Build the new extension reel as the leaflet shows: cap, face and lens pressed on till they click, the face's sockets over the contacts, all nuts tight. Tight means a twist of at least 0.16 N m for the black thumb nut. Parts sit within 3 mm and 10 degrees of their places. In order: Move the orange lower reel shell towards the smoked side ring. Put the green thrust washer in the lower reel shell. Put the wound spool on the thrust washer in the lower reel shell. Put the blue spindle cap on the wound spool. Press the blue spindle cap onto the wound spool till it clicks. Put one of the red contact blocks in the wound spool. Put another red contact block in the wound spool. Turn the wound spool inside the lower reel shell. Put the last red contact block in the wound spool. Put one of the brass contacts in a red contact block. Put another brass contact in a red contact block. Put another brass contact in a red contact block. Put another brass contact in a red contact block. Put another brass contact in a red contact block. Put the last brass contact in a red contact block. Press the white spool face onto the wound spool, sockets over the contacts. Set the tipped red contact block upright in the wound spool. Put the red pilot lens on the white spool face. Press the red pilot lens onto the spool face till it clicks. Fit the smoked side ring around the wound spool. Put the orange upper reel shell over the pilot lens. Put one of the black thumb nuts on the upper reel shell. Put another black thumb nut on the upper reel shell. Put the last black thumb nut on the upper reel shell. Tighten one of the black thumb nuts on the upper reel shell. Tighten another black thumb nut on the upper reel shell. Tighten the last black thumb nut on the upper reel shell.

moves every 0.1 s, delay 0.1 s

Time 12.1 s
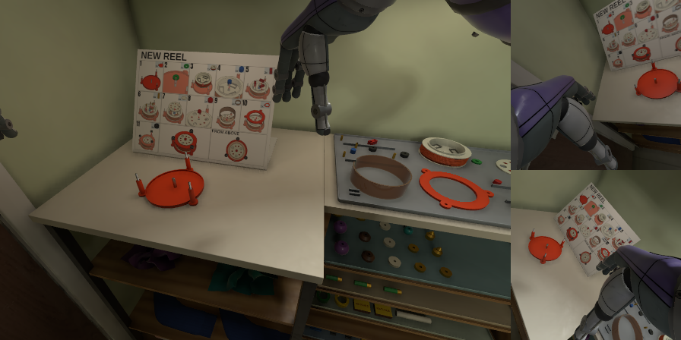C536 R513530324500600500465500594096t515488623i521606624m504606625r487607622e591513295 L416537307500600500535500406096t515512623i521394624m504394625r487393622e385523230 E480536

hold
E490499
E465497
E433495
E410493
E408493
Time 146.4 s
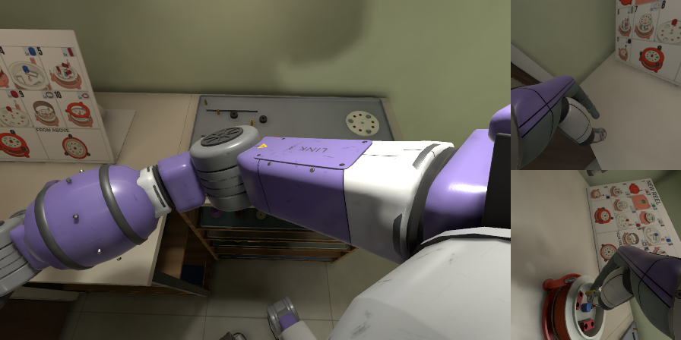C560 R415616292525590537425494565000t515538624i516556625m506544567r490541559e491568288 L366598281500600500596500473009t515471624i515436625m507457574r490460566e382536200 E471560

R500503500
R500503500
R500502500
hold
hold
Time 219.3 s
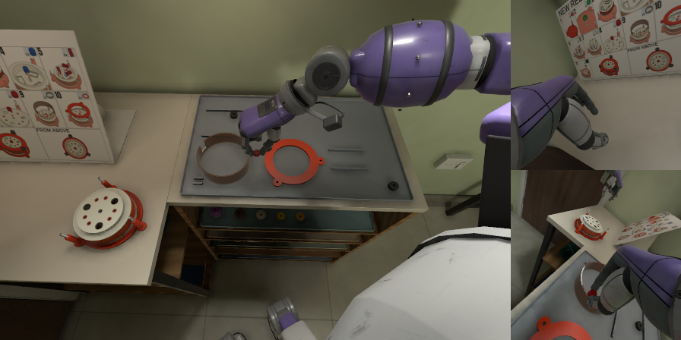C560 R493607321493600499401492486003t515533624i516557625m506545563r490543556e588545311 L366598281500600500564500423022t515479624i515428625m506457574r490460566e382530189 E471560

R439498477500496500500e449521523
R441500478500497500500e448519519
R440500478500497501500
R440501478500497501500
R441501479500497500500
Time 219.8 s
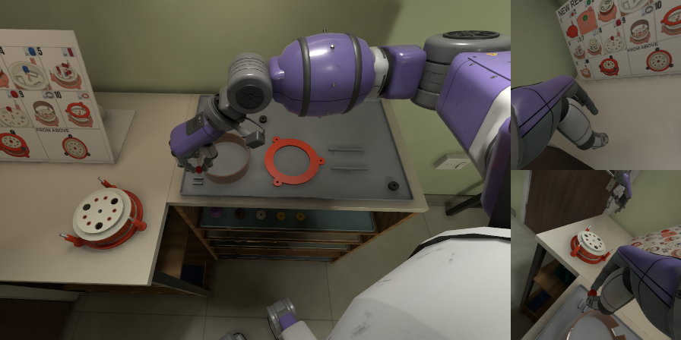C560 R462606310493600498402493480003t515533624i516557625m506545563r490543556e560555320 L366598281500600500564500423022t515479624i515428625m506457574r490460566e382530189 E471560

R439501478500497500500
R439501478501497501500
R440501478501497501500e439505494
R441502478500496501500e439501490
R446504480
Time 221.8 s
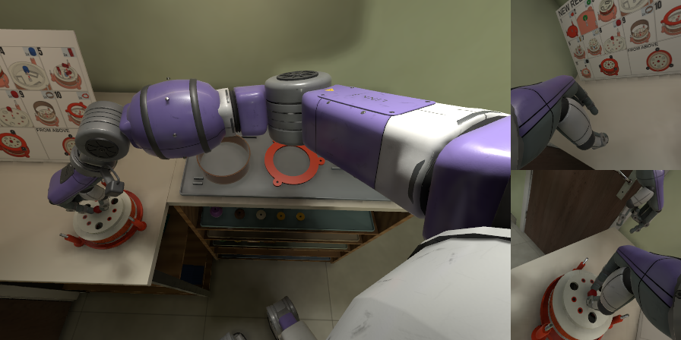C560 R415615292493600497404493472003t515533624i516557625m506545563r490543556e514563311 L366598281500600500564500423022t515479624i515428625m506457574r490460566e382530189 E471560

R500501500
hold
hold
R500501500500500499500t501507498i501493498
Rt500502499i500498499
Rt500499500i500501500
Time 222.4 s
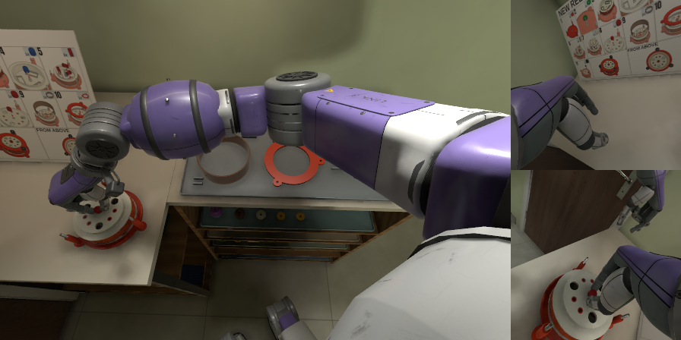C560 R415615292494600497404493472004t515533624i516558625m506545563r490543556e514563311 L366598281500600500564500423022t515479624i515428625m506457574r490460566e382530189 E471560

Rt500499500i500501500
Rt500498500i500501500
Rt500498500i500501500
R500499500t500498500
R500494500502500497500
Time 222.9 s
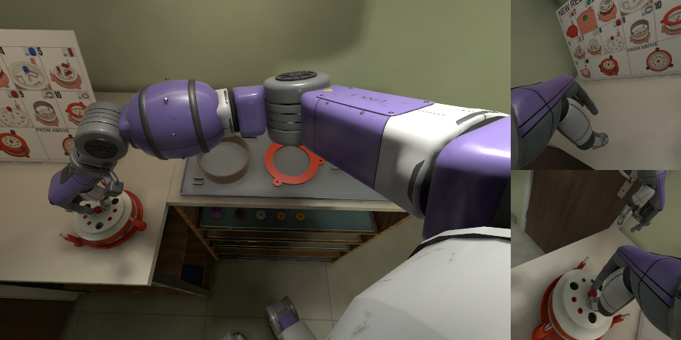C560 R415615292494600497404493472006t515531623i516560626m506545563r490543556e514563311 L366598281500600500564500423022t515479624i515428625m506457574r490460566e382530189 E471560

R500489501503500494500t500498501
R505490503502500495500t500500501i499503500m500500502r500499502
R512496506m500498504r500499505
R512501506m500499507r500498506
R507504503m500500505r500498506
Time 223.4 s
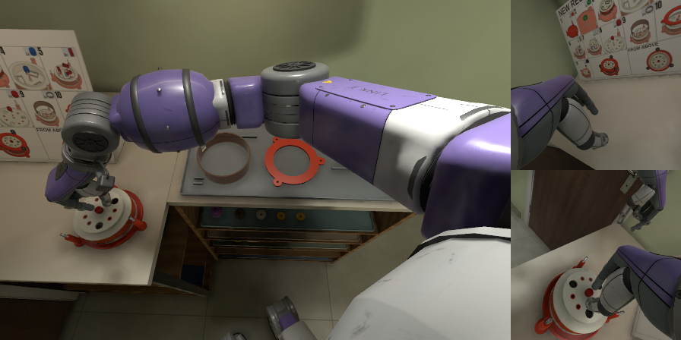C560 R419612294500600500404500472008t515530624i515562626m506544566r490542560e515560313 L366598281500600500564500423022t515479624i515428625m506457574r490460566e382530189 E471560

Rm500501504r500499505
Rm500500502
Rm500500502
Rm500500502
hold
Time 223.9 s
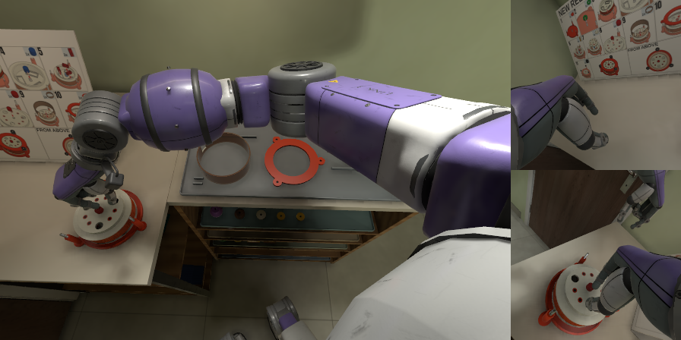C560 R420612294500600499404500472008t515530624i515563626m506544572r490540566e516560314 L366598281500600500564500423022t515479624i515428625m506457574r490460566e382530189 E471560

R500505500i500501500m500500502
R500508500
R501510500501500499500
R502512500
R502514500
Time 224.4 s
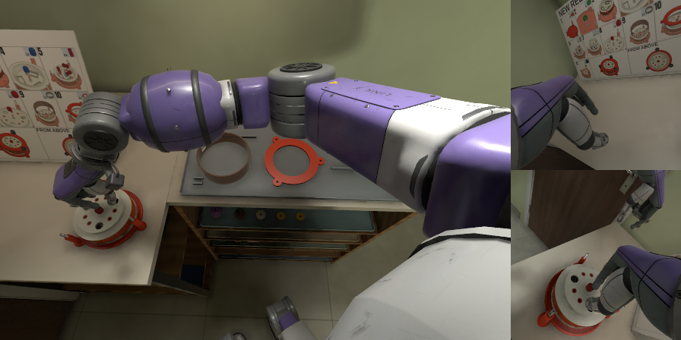C560 R419613294499600500404499472008t515530624i515562625m506544574r490540566e515561313 L366598281500600500564500423022t515479624i515428625m506457574r490460566e382530189 E471560

R503514500
R503514500i499504501
Ri499505502
Ri499506502
R504514501
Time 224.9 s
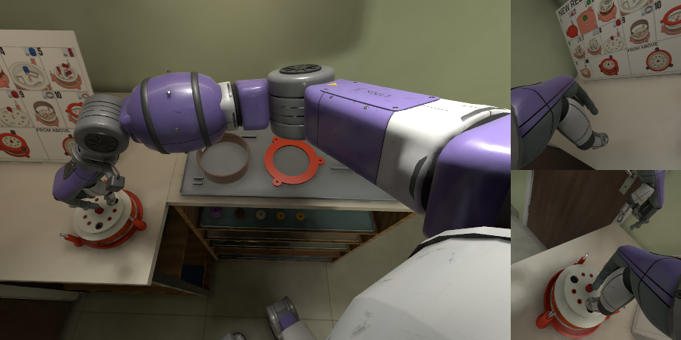C560 R418613294498600500404498472007t515530624i516560624m506544574r490540566e515561313 L366598281500600500564500423022t515479624i515428625m506457574r490460566e382530189 E471560

R504513501i499507503
R504507501i499508503
R504500501
R502489500i499508502
R500480500
R500482499i500499499
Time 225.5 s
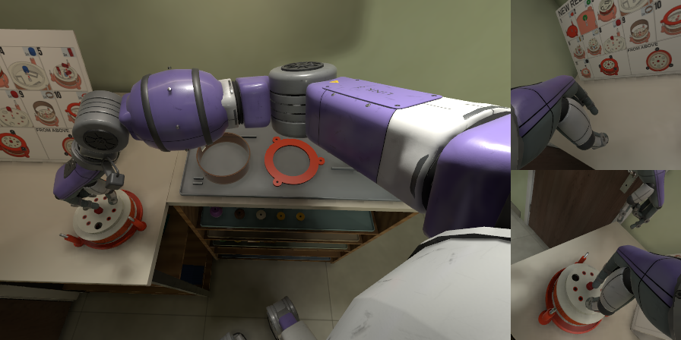C560 R420610294500600500404500472011t515530624i515568627m506544574r490540566e516559314 L366598281500600500564500423022t515479624i515428625m506457574r490460566e382530188 E471560

Ri500495498
R500500500
hold
hold
Rt500493502i499510501m499501505r500500501
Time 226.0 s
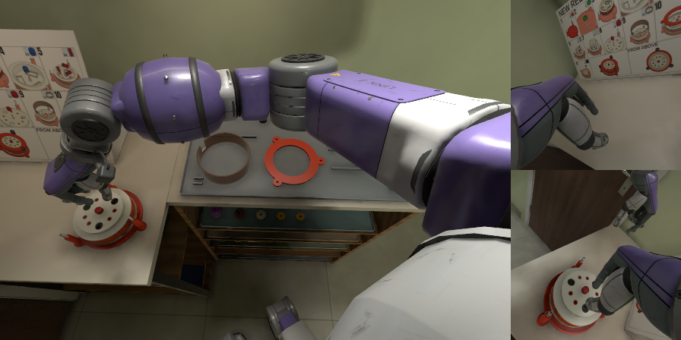C560 R420607294500600500404500472009t515530624i515564625m506544574r490540566e515558315 L366598281500600500564500423022t515479624i515428625m506457574r490460566e382530189 E471560

Rt499471501i499533498m498512524r499502516
Rt500449493i502551490m497545540r497525542
Rt500447483i503551482m497576528r496561545
Rt499463482i505530486m498572506r498586518
Rt499483488i505515490m501542492
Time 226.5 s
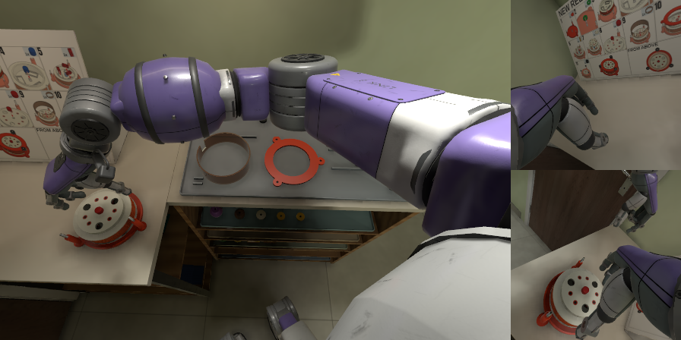C560 R420607294500600500404500472096t514475616i517621613m503604617r486582615e515558315 L366598281500600500564500423022t515479624i515428625m506457574r490460566e382530189 E471560

Rt501494495r501530489
Rt502498497r501508495
R503500502t501502501i500498502m501498502r501500501
R516499511500501500500t500505503i500498502m500498501
R532498521499502500500t500502502m500498502
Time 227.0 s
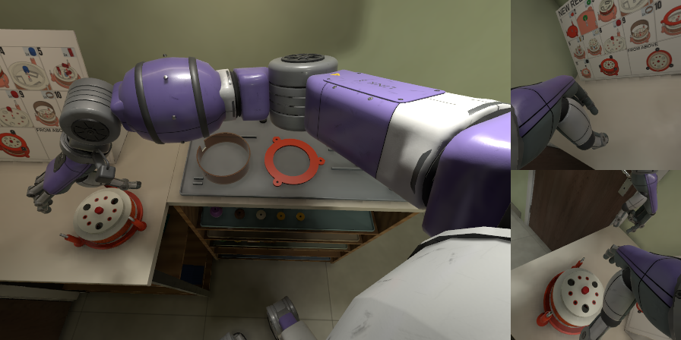C560 R421607295500600500404500472096t515465608i521628608m504629610r488629606e518558316 L366598281500600500564500423022t515479624i515428625m506457574r490460566e382530189 E471560

R545498528499502500500t500504503i500497502m500498501e546496515
R550499529500502500500t500510506i500493504m500496502e551495514
R552500531500503500500t500499499i501500500m500500501e553494510
R551502529i500503499m500501500e552495505
R552504531500502499500e552493502
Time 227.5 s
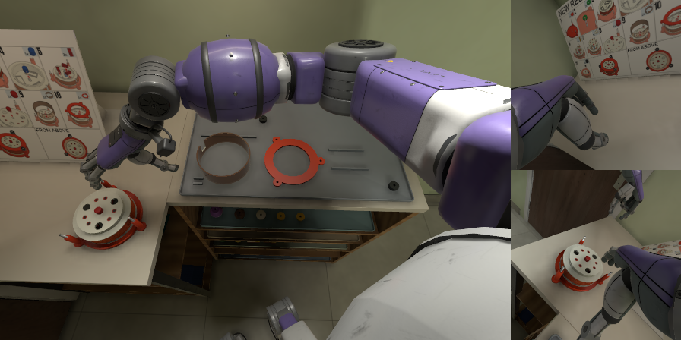C560 R444606309500600500403500476096t515471612i521625611m504626611r488628607e543556321 L366598281500600500564500423022t515479624i515428625m506457574r490460566e382530189 E471560

R551508529500502499500
R552509530500503499500
R550509529500503500500
R550510529500503500500
R545511526
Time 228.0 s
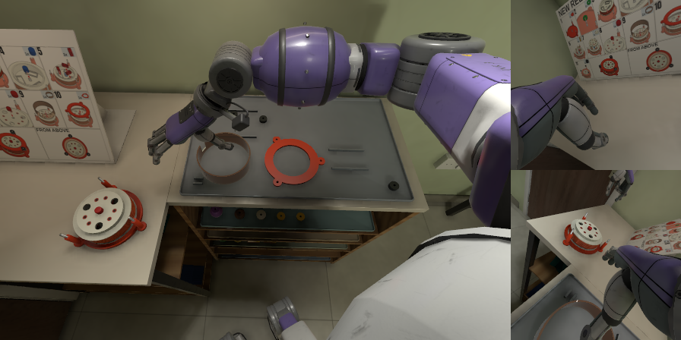C560 R470610324500600500402500480096t515467609i521627610m504627611r488628607e567553318 L366598281500600500564500423022t515479624i515428625m506457574r490460566e382530189 E471560

R529508517
hold
hold
R499500500500501499500
hold
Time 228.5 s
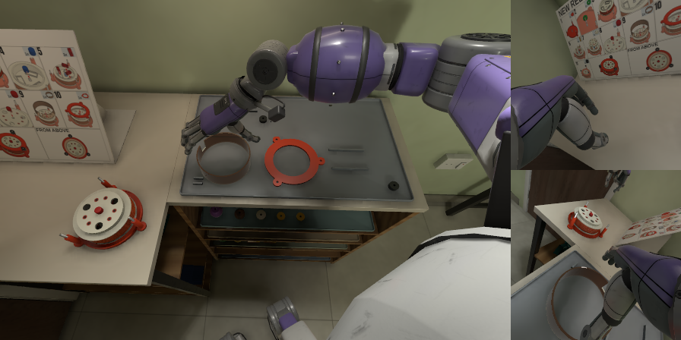C560 R480612330500600500402500482096t515467609i521627610m504627611r488628607e573552317 L366598281500600500564500423022t515479624i515428625m506457574r490460566e382530189 E471560

hold
hold
hold
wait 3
R499511499
R499520499500501500500
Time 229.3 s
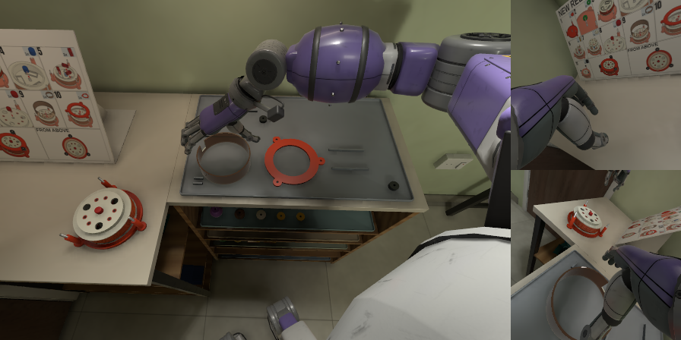C560 R479614330500600500402500482096t515467609i521627610m504627611r488628607e572552317 L366598281500600500564500423022t515479624i515428625m506457574r490460566e382530189 E471560

R499521499e497506499
R500515501e497503500
R500513501
R500513500
R500508500
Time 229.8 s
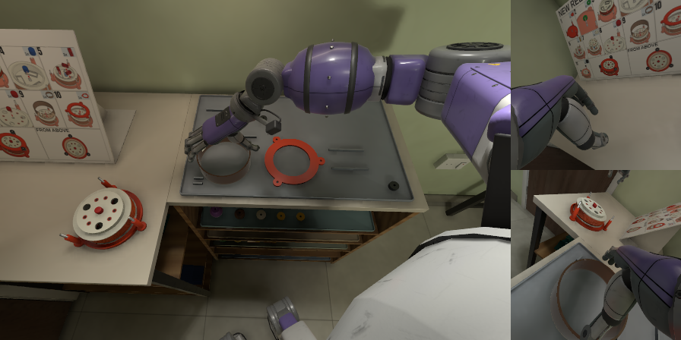C560 R479622330500600500401500483096t515467609i521627610m504627611r488628607e571555316 L366598281500600500564500423022t515479624i515428625m506457574r490460566e382530189 E471560

hold
R500500500
hold
Rt500502502i500495503m500497502r500496503
Rt500508507i500489508m500492507r500490507
Ri500487509m500488509r500487509
Rt500500499i500496503m500496503r500495504
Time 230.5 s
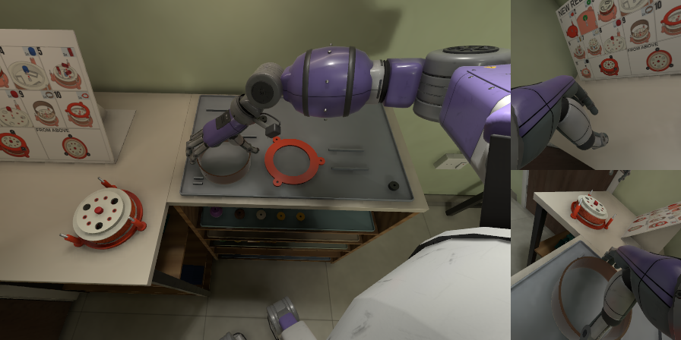C560 R479623330500600500401500483096t515469612i521621615m504622616r488621612e571556316 L366598281500600500564500423022t515479624i515428625m506457574r490460566e382530189 E471560

Rt500502500i500500498m500504496
Rt500504502i500500498
Rt500506504i500499500m500500499
Rt500506504i500498502m500498501r500499501
Rt499504502i500497502
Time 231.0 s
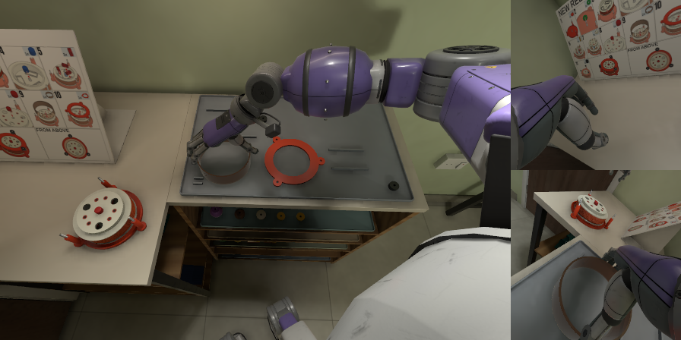C560 R479623330501600500401501483096t515471613i521621614m504622615r488618615e571556316 L366598281500600500564500423022t515479624i515428625m506457574r490460566e382530189 E471560

Ri500496502
Rt499504502i500494503m500498501r500497501
R500499500t500503502i500493504m500497502r500496502
R500497500t500504502i499492504m500496502
R500494500r500497501
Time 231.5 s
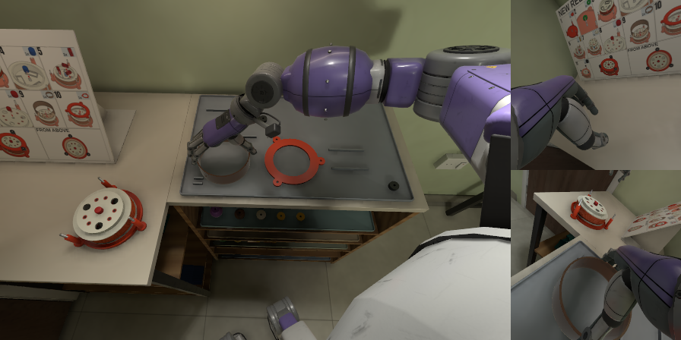C560 R479622330500600500401500483096t516473614i521620615m504620616r488617616e571555316 L366598281500600500564500423022t515479624i515428625m506457574r490460566e382530189 E471560

R499488500t499506503r500496501
R495472498
R489458494t498505503i500493504r501498501
R473462483499498500500
R459478474499497500500e468499511
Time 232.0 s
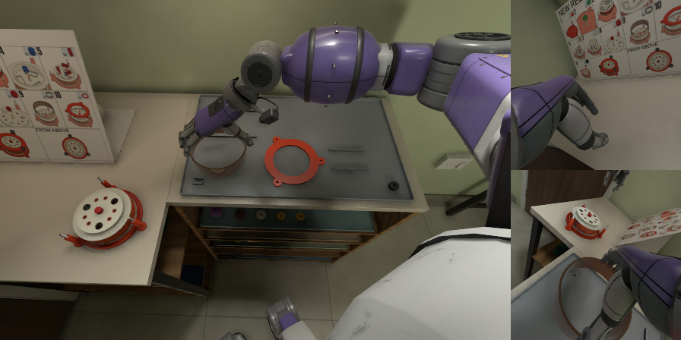C560 R474608327500600500402500482096t515473615i521620616m504620616r488617616e569552318 L366598281500600500564500423022t515479624i515428625m506457574r490460566e382530189 E471560

R450488469500496500500t498504501i499492503r500497501
R448489469500496500500
R449491468500496500500
R449493468500497501500
R449496468500497501500e448504499
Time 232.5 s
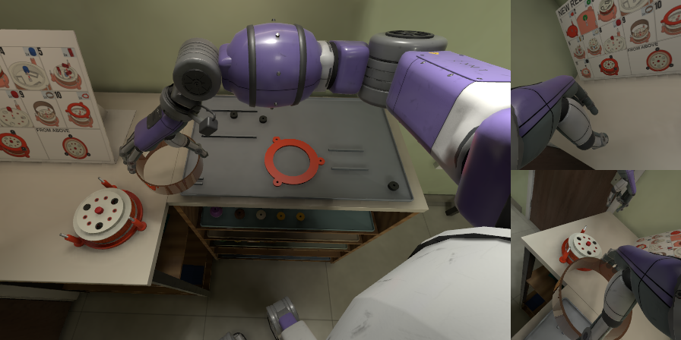C560 R448604311500600500403500476096t515474615i521620615m504620616r487617616e545555322 L366598281500600500564500423022t515479624i515428625m506457574r490460566e382530189 E471560

R448499469500497501500
R447501468500497500500t498502501r501496502
R449502469500497500500
R454505472
R461507476501498501500
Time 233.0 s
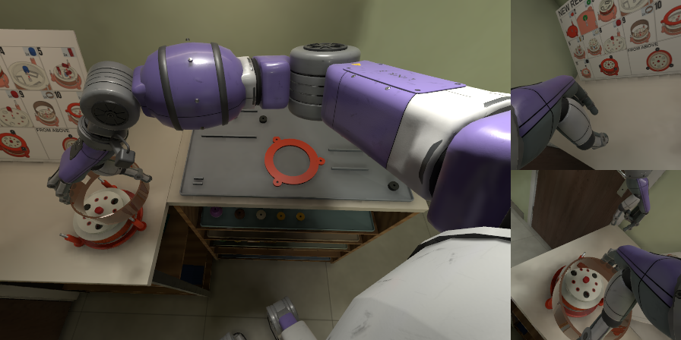C560 R422604295501600499404501471096t515474615i521620615m504620616r488617616e518557316 L366598281500600500564500423022t515479624i515428625m506457574r490460566e382530189 E471560

R477506486t499503501m501496501r501495502
hold
hold
hold
R500500500
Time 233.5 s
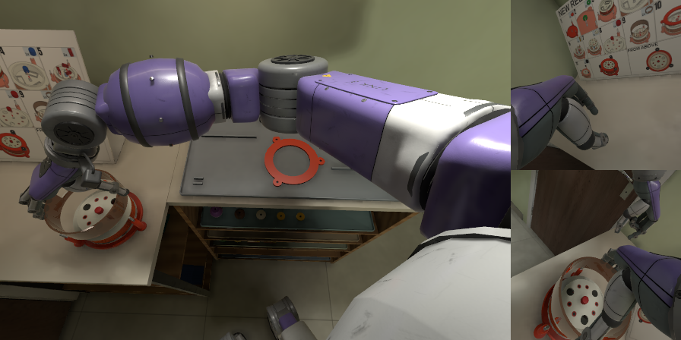C560 R416606291500600500405500470096t516474615i521620615m504620616r488616616e512557313 L366598281500600500564500423022t515479624i515428625m506457574r490460566e382530189 E471560

R500501500
R500508500
R501516500
R501522499e501507497
R501524500
R500524500t497503501i499491504r501494502
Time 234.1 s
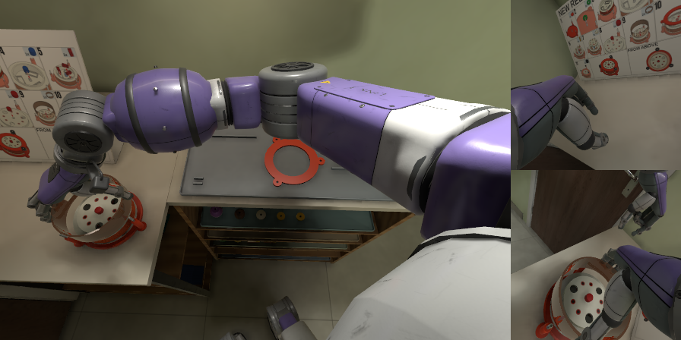C560 R417612291500600500405500470096t516474615i521620615m504620616r488616616e512560312 L366598281500600500564500423022t515479624i515428625m506457574r490460566e382530189 E471560

R500523500
R500517500
R500510500
hold
R500502500
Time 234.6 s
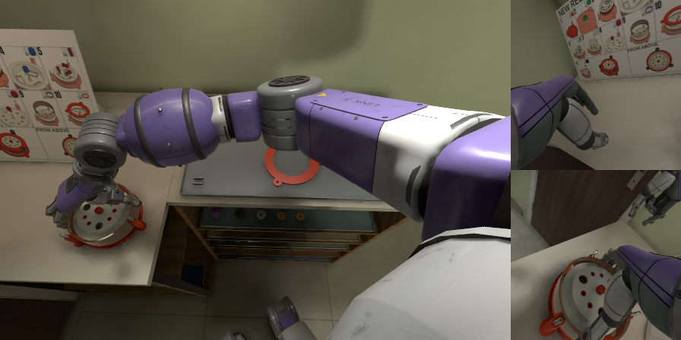C560 R417621291500600500405500470096t516474615i521620615m504620616r488616616e512564310 L366598281500600500564500423022t515479624i515428625m506457574r490460566e382530189 E471560

R499501500
R499502500
R499502500
R500502500
hold
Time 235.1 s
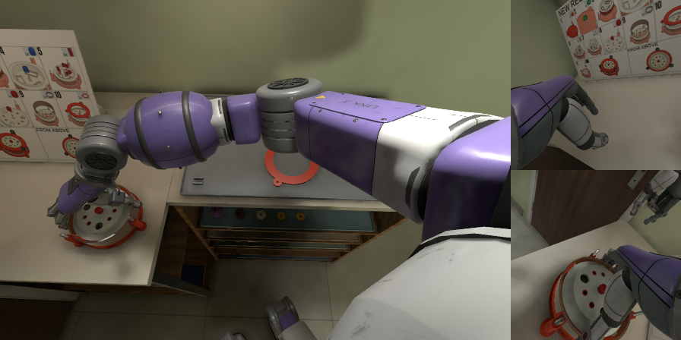C560 R416622291500600500405500470096t516474615i521620615m504620616r488616616e512564309 L366598281500600500564500423022t515479624i515428625m506457574r490460566e382530189 E471560

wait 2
Rt499501501i500496502m500498501r501497501
Rt501500500i500500501m500500501r500500501
Rt500499499i500501499m500501499r500501499
Rt498498498i500501498m500501498r500501499
Rt499497497i500501498m500502497r500502498
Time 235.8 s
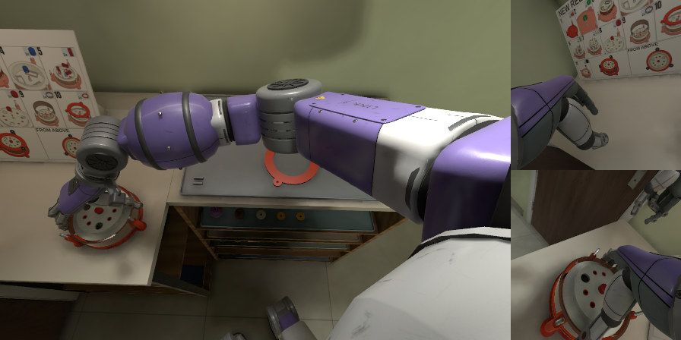C560 R417622291500600500405500470096t517474615i521622614m504622616r488618616e512564309 L366598281500600500564500423022t515479624i515428625m506457574r490460566e382530189 E471560

R500500500t500496497i500502498m500503497r500502498
Rt502496497r500502498
Rt503497498m500501500
R500497500t500499499r500506495
R500489500
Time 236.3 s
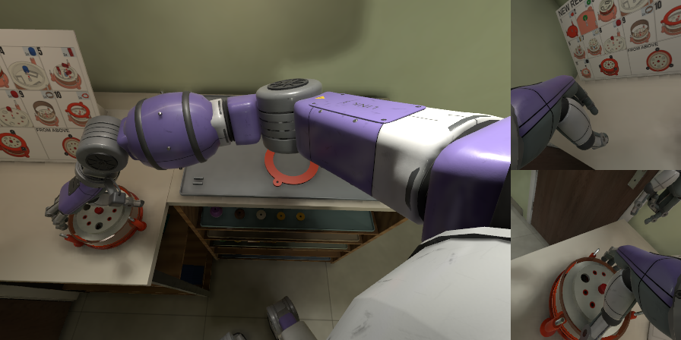C560 R417622291500600500405500470096t516469611i521624612m504625613r488621613e512564309 L366598281500600500564500423022t515479624i515428625m506457574r490460566e382530189 E471560

R500476500m500501500r500504497
R500461500t500500501
R500463500
R500478500
hold
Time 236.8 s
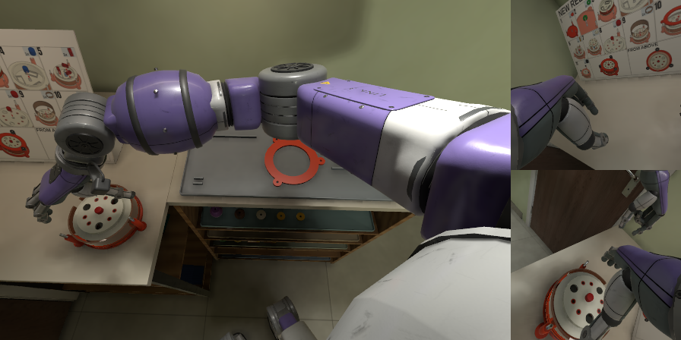C560 R416608291500600500405500470096t515468611i521624612m504625613r487626609e512559313 L366598281500600500564500423022t515479624i515428625m506457574r490460566e382530189 E471560

hold
hold
Ri499500501m500499500
Rt500504503i498495504m499485504r500491504
Rt501510508i496488509m500444497r500459507
Rt501516510i495484510m501429476r501423483
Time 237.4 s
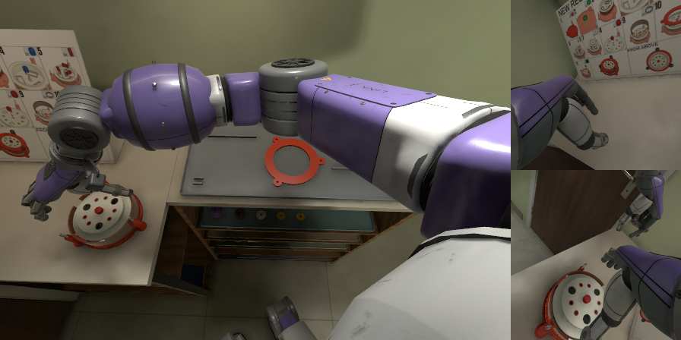C560 R417608291500600500405500470096t515472615i519619616m504601617r487610615e512558313 L366598281500600500564500423022t515479624i515428625m506457574r490460566e382530189 E471560

Rt500515508i496486508m502444462r502430459
Rt499510504m501474467r501463454
Rr501491477
Rm501498494r501499493
Rm501500497r500500496
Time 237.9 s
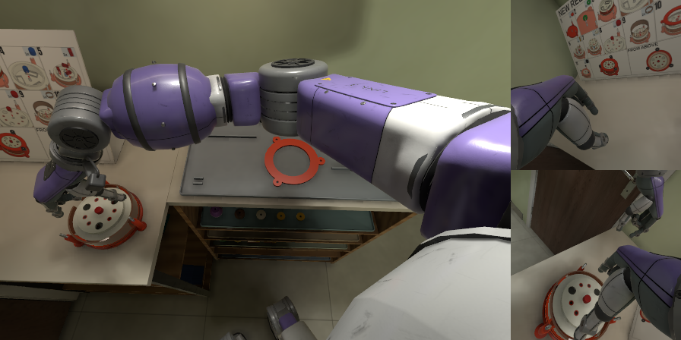C560 R417608291500600500405500470071t515488623i515604624m506544576r490540570e512558313 L366598281500600500564500423022t515479624i515428625m506457574r490460566e382530189 E471560

R511499507500504500500t500505501i500495501 L495499487
R531498518500512500500t500511501i500489501e534499514 L487496465
R548498527499519500500t500512501i500489500e552500518 L481496446
R555498529499522500500t500511499i500493498 L480500438
R556499530500522500500t500510494i500492490 L483504450
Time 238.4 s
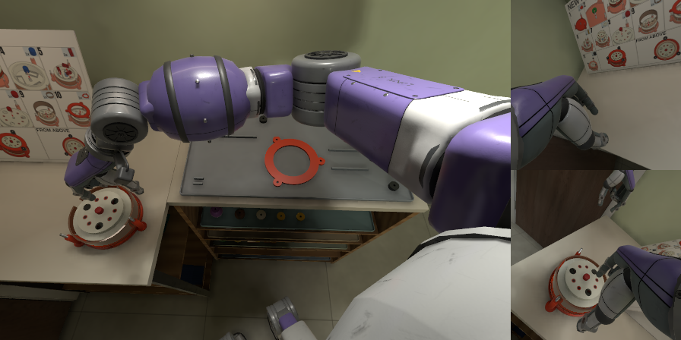C560 R433607301500600499400500493051t515501624i515590625m507544574r490541566e530559319 L359597262500600500564500423022t515479624i515428625m506457574r490460566e387527172 E471560

R553498531500522500500t500512486i500488483 L491502476
R554500532500522499500t501513490i500491494
R554500531500522499500t501518496i502486497m500500498r500500498
R554500531500522499500t500501495i501500495m500499500r501500500e552492495 L500500500
R554501530500522499500t500504496i501497498r500500499e550490492
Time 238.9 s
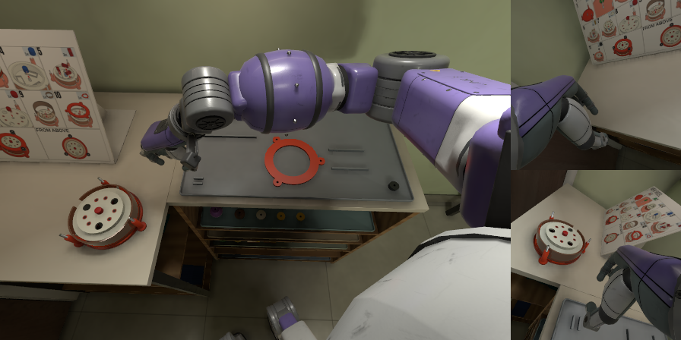C560 R461607316499600500405500532021t516522613i517572612m507544573r490541565e559558318 L357598256500600500564500423022t515479624i515428625m506457574r490460566e389525168 E471560

R553503530500521499500t500513493i501488497m500500498r500500498e548489489
R554507530500521499500t499496499i499503499m500500501r500500501e546489487
R555507532500522500500t501504496i501495493m500500499r500500499e544487485
R555508531500522500500t501494499i500505498m500500502r500500502e540486484
R554507530500522500500t500492499i499507499r500500501e536484483
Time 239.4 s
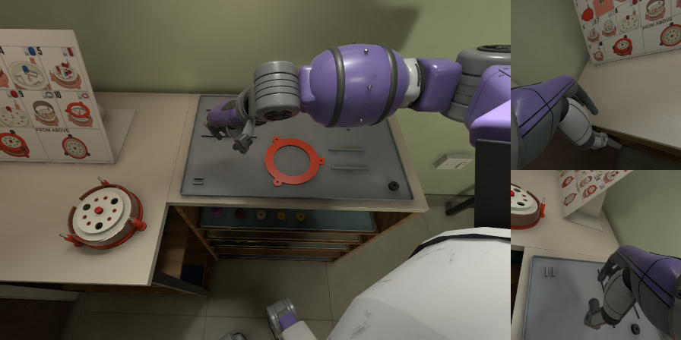C560 R489609332499600500424500565017t516525606i517569606m507543573r490540565e583552311 L357598256500600500564500423022t515479624i515428625m506457574r490460566e389525167 E471560

R553508530500522499500e531483484
R551508529500521499500
R545508525500519499500
R534515519500514500500
R518525510500507500500
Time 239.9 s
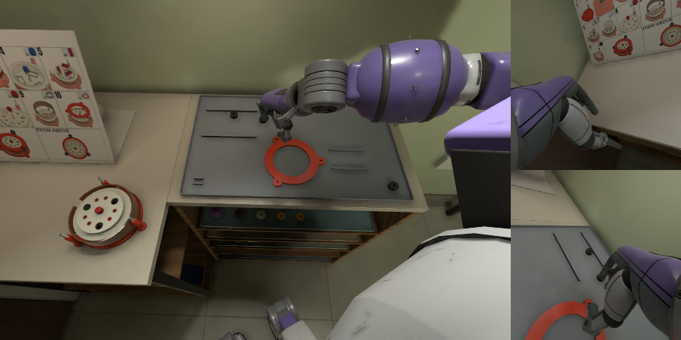C560 R512614346500600500450500587030t516515607i516578607m507543574r490540566e595545304 L357598256500600500564500423022t515479624i515428625m506457574r490460566e389526168 E471560

R507526504
R501515501
hold
hold
hold
R500512499501500500500
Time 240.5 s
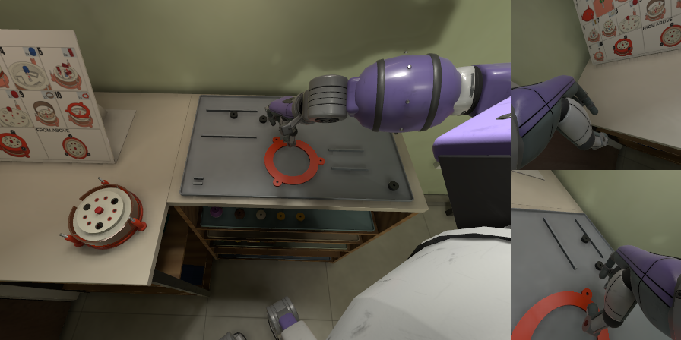C560 R514621347500600499452500588030t516515607i516578607m507543574r490540566e595548304 L357598256500600500564500423022t515479624i515428625m506457574r490460566e389526168 E471560

R501524499
R501527498
R501519499
R500510499
R500504500500501499500
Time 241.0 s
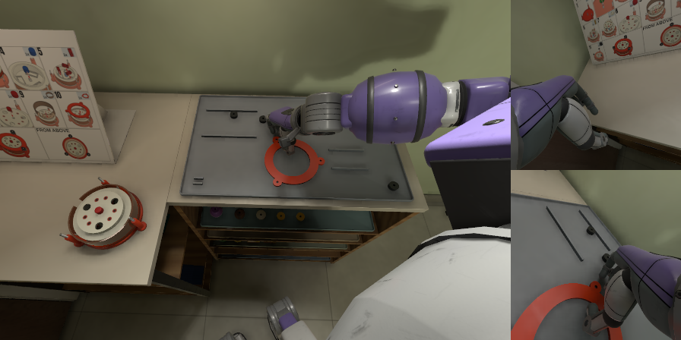C560 R515630346500600500452500588030t516515607i516578607m507543575r490540566e593552303 L357598256500600500564500423022t515479624i515428625m506457574r490460566e389526168 E471560

hold
hold
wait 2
Rt501505499i501495500
hold
Ri501495500
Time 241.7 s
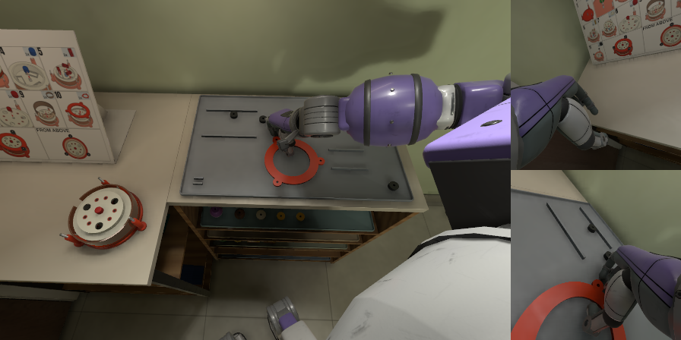C560 R515631346501600500453500588027t516518607i516575607m507543574r490540566e593553303 L357598256500600500564500423022t515479624i515428625m506457574r490460566e389526168 E471560

Rt500504500i500495500
Ri500495500
Ri500500501
Rt500499500i500499500
Rt500504499i501494498m500500498r500500498
Rt500507498i501490496m500500497r500500497
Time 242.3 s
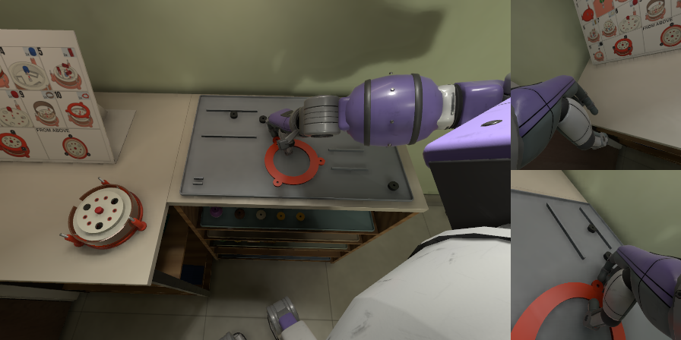C560 R515631346501600500453500588020t517522606i517570607m507543574r490540566e593553303 L357598256500600500564500423022t515479624i515428625m506457574r490460566e389526168 E471560

Rt500506498i501493497m500500497r500500497
Rt501509497i502491497m500500497r500500497
Ri502490497m500500497r500500497
R500500500t501510497i502489497m500500497r500500497
R500499500i501489496m500500497r500500497
